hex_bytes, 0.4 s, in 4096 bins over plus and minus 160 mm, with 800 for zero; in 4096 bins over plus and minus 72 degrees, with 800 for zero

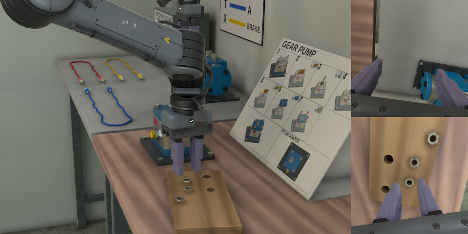R 23 437 1024, 0 100 0, -90 0 -44, 31. L 39 285 1625, 0 100 0, -29 0 96, 94. Base. Camera 500, 0 31 95, 100 0 0

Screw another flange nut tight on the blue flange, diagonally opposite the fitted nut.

8028028207FB7FF7FDABC800800800800800800000800800800
